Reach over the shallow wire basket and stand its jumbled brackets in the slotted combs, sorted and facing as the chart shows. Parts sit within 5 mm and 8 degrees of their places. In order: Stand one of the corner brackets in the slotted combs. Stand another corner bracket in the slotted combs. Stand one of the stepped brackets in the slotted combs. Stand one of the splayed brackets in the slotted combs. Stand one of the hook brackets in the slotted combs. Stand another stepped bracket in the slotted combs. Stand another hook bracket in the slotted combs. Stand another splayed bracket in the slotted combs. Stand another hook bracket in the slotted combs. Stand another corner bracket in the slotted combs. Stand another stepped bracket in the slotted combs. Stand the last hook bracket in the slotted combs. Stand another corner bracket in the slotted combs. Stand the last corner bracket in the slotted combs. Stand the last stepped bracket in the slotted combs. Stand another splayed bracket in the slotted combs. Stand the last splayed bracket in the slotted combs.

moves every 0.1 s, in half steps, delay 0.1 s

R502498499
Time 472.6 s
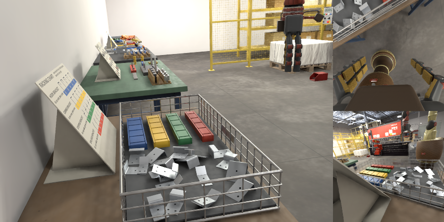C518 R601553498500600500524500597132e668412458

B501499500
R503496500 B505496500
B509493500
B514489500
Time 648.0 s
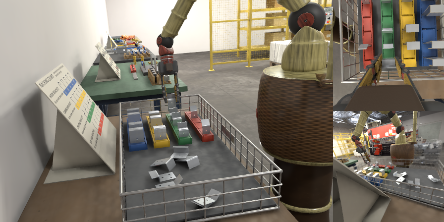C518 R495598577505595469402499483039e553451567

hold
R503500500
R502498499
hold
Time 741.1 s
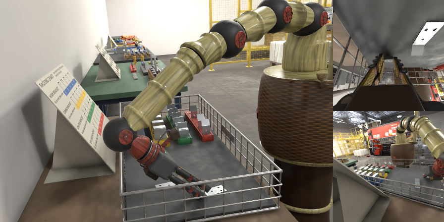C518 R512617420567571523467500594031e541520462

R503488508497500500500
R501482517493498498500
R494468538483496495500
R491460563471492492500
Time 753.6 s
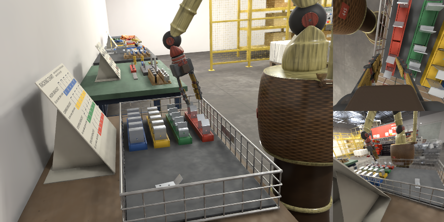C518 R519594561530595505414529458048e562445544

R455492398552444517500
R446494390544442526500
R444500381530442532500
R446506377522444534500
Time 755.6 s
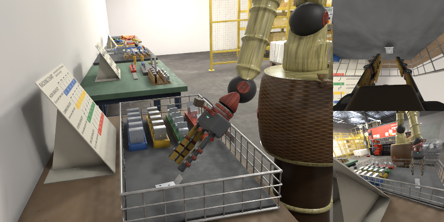C518 R503606437432571480529501404048e590469491

hold
hold
hold
hold
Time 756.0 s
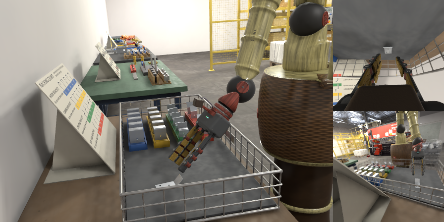C518 R502606436433571478531500405048e590469492

R502496503
R502496506
hold
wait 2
R503506500
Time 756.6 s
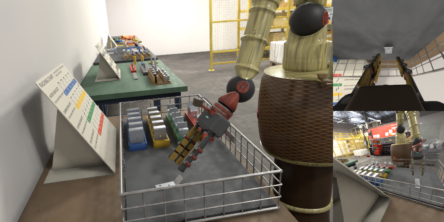C518 R502606437433571478531500405048e590469492

R503518500e486518486
R503530500e478522479
R502532499e476522476
R503530500
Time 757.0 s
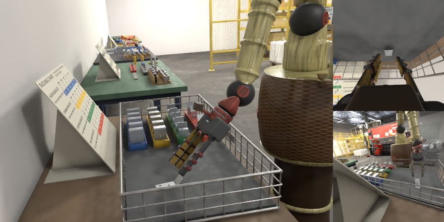C518 R502610437433571479531500405048e588472490

R504524502498500501460
R504516502498500501460
R504510502500500500460
hold
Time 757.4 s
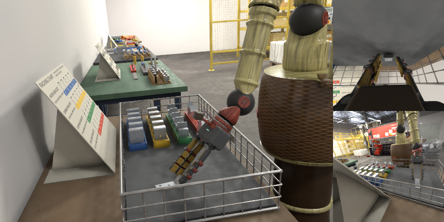C518 R503617437433571478531500405048e586476488

R501496502500500500460
R501496502500500500465
hold
hold
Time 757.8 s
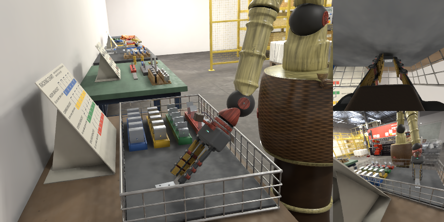C518 R502617437433571479531500405031e586477488

hold
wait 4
R501490507500502500500
R496482518501506502500
R489468537502516503500
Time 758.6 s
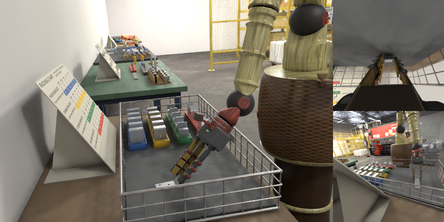C518 R502617438433571479530500404031e586476488

R482456560507526505500
R475448591512538506500
R475448617515546503500
R481448630518552501500
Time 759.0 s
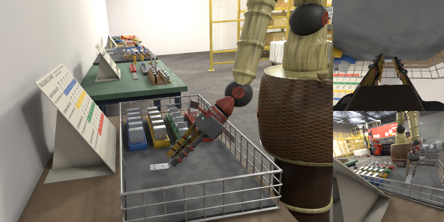C518 R498608452428570498509506401031e585469488

R490448636519554498500
R501450634519554492500
R511450634518554488500
R521454633519556482500
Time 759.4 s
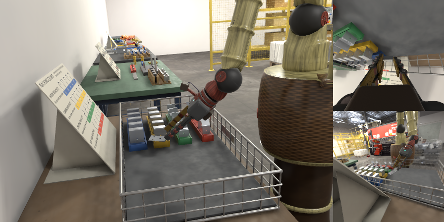C518 R495598480436570531473518405031e580458489

R531460633515558478500
R543464632510558471500
R553468629506558465500
R564468623499560460500
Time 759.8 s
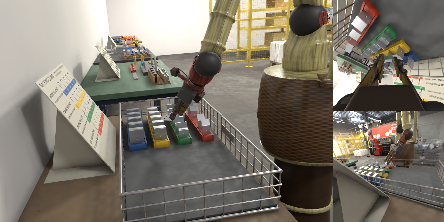C518 R502590507468575557443533425031e573449494

R571468615491562456500
R574468600478560456500
R573468583469558458500
R566466568459556461500
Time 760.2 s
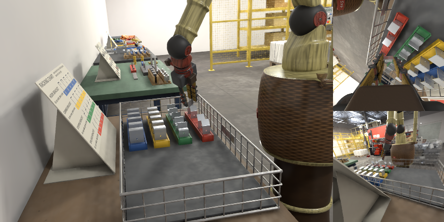C518 R515584530517584552428546448031e565442509

R559468555451552467500
R546470545444548478500
R534472540439546487500
R519478534435544498500
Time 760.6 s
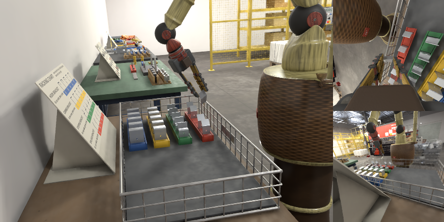C518 R526578541546588508421545459031e562438530

R506490533434542507500
R494522538435540518500
R485554540440538527500
R483576539451532528500
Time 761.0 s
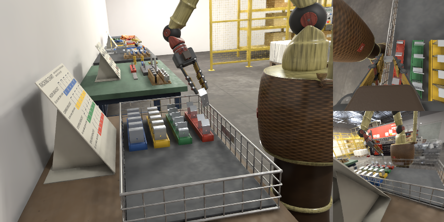C518 R526580549535582454408522468031e564440553

R482578535464526529500
R487558523479518522500
R494532512490510513500
R500510503498504507500
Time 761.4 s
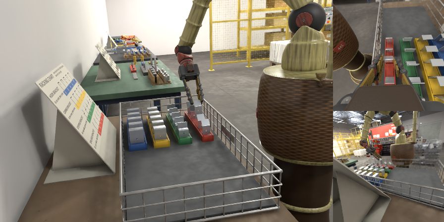C518 R523594555513571431402500481031e561455572

R502502499
hold
hold
hold
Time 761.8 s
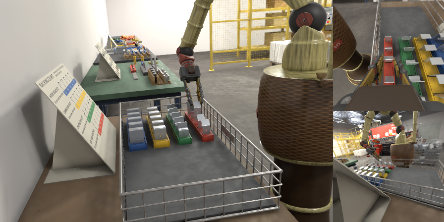C518 R523595555511571431402498482031e562456574

hold
R502498496
hold
hold
hold
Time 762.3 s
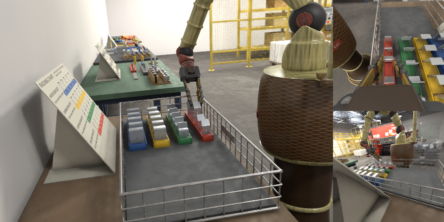C518 R523595555511571431402498482031e562456573

R502502499
R503508500
R503514500
R502520499
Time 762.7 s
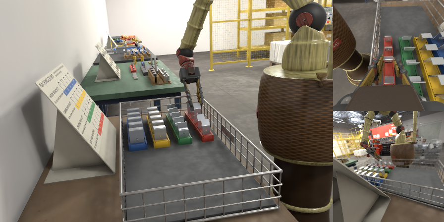C518 R523597555511571431402498482031e561457574

R502524499
R502526499500502500500
R502522499
R502516499500500500500
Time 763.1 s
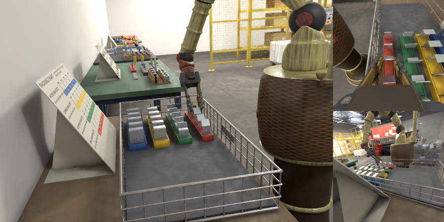C518 R523603555511571431401498483031e559461575

R503508498
hold
hold
R502494499
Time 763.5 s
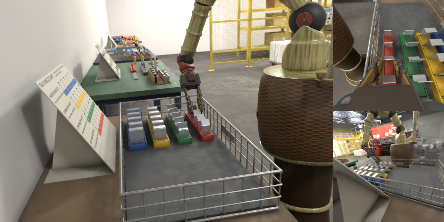C518 R523605555511571430402498483031e558464576

R502488499
R502484499
R502484499
R503488498
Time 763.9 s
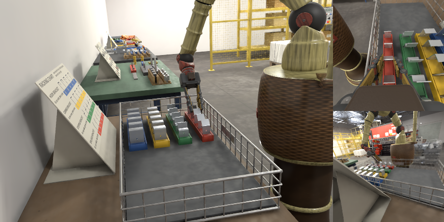C518 R523603555511571431402498483031e559462575

R502490499
R502494499
hold
hold
R503486495
